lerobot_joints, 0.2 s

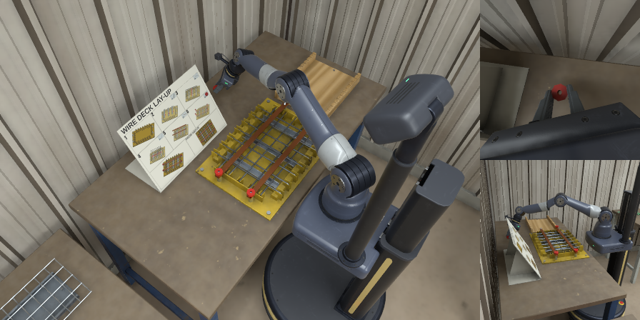R joints 22 79 25 28 56 -60, 791 -202 901, 49 22 -85, 44 -90 1, 29. Torso joints 551. Base. Camera -95 801 2220, 35 -46 -81, -80 -61 0
{"j1.pos": 22.0, "j2.pos": 79.2, "j3.pos": 25.1, "j4.pos": 28.2, "j5.pos": 55.6, "j6.pos": -60.3, "grip.pos": 26, "t1.pos": 550.7, "forward.pos": 0.0, "left.pos": 0.0, "turn_left.pos": 0.0}

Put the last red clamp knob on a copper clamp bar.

{"j1.pos": 23.8, "j2.pos": 75.5, "j3.pos": 24.8, "j4.pos": 26.2, "j5.pos": 65.6, "j6.pos": -68.7, "grip.pos": 0, "t1.pos": 550.7, "forward.pos": 0.0, "left.pos": -0.1, "turn_left.pos": 0.0}
